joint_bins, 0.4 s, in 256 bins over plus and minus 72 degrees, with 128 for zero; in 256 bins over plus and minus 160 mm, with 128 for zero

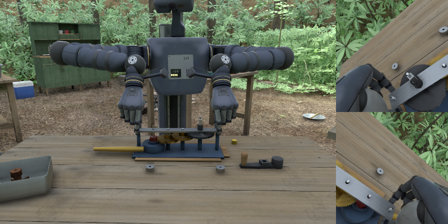R joints 102 58 -105 123 56 -75 83, 516 -236 83, 0 0 -100, 98 -21 0, 17, tips 15 25 124, 16 68 126, 6 45 63, -10 42 56, -22 42 51. L joints 91 26 -92 101 -123 73 -112, 573 19 83, 0 0 -100, -98 22 1, 17, tips 15 -24 124, 15 -68 125, 6 -45 63, -10 -42 56, -22 -41 51. Torso joints 583. Base. Camera 1305 -274 360, -95 17 -27, 18 98 -1

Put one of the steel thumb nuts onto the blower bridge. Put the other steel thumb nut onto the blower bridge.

128 128 128 128 128 128 128 76 128 122 128 128 134 128 128 128 133 128 127 131 128 126 133 128 128 128 128 128 128 128 72 128 133 128 128 121 128 128 130 134 128 129 131 127 129 130 128 128 128 128
